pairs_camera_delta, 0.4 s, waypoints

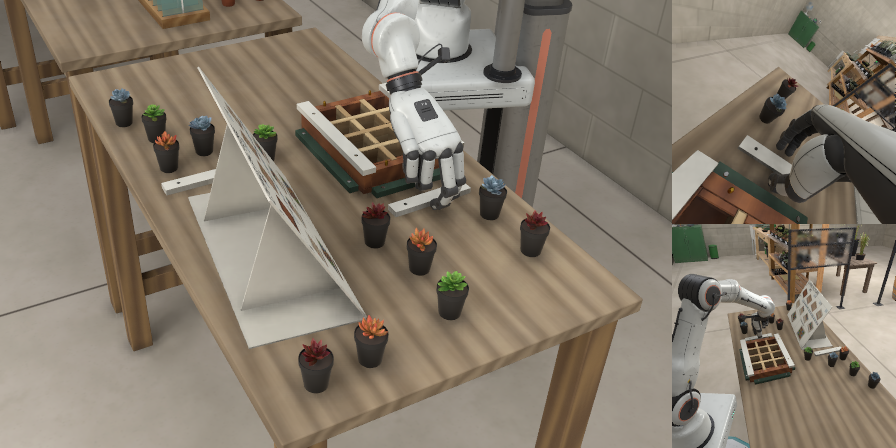R 178 -65 1569, -2 80 60, 49 53 -69, 44, tips 22 34 177, 33 100 178, 9 99 178, -14 57 94, -31 56 84. Base. Camera 914, 1 -80 -60

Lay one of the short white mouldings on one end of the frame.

position x=+0 y=+8 z=+5 rotation rx=+0.1 ry=-0.1 rz=-0.1 grip=-13 thumb thumb_x=-1 thumb_y=+6 thumb_z=+0 index index_x=+0 index_y=-6 index_z=+1 middle middle_x=+0 middle_y=-7 middle_z=+0 ring ring_x=+0 ring_y=+0 ring_z=+0 little little_x=+0 little_y=+0 little_z=+0 | base forward=+0 left=+0 turn_left=+0.0
